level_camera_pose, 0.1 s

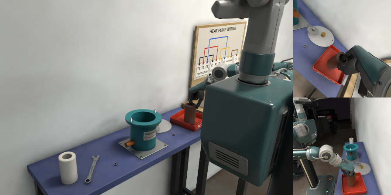R 258 522 1190, 0 100 0, -83 1 56, 0, tips 17 37 124, 17 58 126, 7 45 63, -10 43 56, -22 42 51. Camera 1407, 1 38 93, 100 -2 0
R564631547500600500417501556000t500500500i500500500m500500500r500500500l500500500

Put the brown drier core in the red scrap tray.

R565632548500600500417501556000t503516495i502481493l501499500
